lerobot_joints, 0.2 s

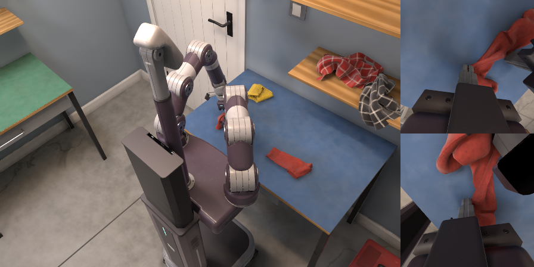R joints -46 36 42 69 4 31 -37, 360 131 773, -1 4 -100, 98 -19 -2, 0. L joints 12 36 24 100 41 23 -121, 444 214 795, 9 -25 -97, -94 -34 0, 2. Torso joints 655. Base. Camera -427 -601 2066, 41 51 -76, 71 -70 -9
{"right_j1.pos": -45.7, "right_j2.pos": 36.3, "right_j3.pos": 42.2, "right_j4.pos": 68.6, "right_j5.pos": 4.2, "right_j6.pos": 31.5, "right_j7.pos": -37.1, "right_grip.pos": 0, "left_j1.pos": 12.2, "left_j2.pos": 36.5, "left_j3.pos": 24.1, "left_j4.pos": 99.7, "left_j5.pos": 41.0, "left_j6.pos": 23.1, "left_j7.pos": -120.6, "left_grip.pos": 2, "t1.pos": 655.3, "forward.pos": 0.0, "left.pos": 0.0, "turn_left.pos": 0.0}

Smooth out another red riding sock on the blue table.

{"right_j1.pos": -45.3, "right_j2.pos": 37.0, "right_j3.pos": 42.0, "right_j4.pos": 68.0, "right_j5.pos": 3.6, "right_j6.pos": 30.9, "right_j7.pos": -37.0, "right_grip.pos": 0, "left_j1.pos": 12.1, "left_j2.pos": 36.6, "left_j3.pos": 24.0, "left_j4.pos": 99.5, "left_j5.pos": 40.8, "left_j6.pos": 23.0, "left_j7.pos": -120.3, "left_grip.pos": 0, "t1.pos": 655.0, "forward.pos": 0.0, "left.pos": 0.0, "turn_left.pos": 0.0}
